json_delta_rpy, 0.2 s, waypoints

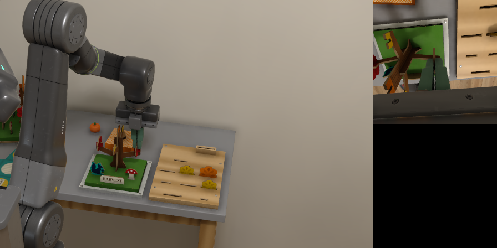R 472 -165 98, 0 0 -100, -2 -100 0, 2. Base. Camera -857 -395 1102, 82 6 -57, 12 -99 6

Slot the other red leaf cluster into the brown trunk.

{"arm": {"position": {"x": -0.1, "y": -0.1, "z": -0.4}, "rotation": {"roll": 0.0, "pitch": -0.1, "yaw": 0.0}, "grip": 0.18}, "base": {"forward": 0.0, "left": 0.1, "turn_left": 0.0}}
